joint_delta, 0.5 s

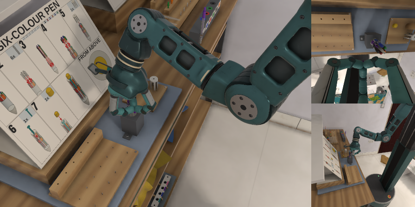R joints 13 10 94 33 -95 108, 449 -45 152, -5 -10 -99, -44 -89 11, 1, tips 0 -8 136, 8 5 137, -8 5 137. Torso joints 834. Base. Camera 146 419 760, 32 -61 -73, -89 -46 0

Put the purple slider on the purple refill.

R543514518494446479499t500505496i493496495m507496494 B500500500
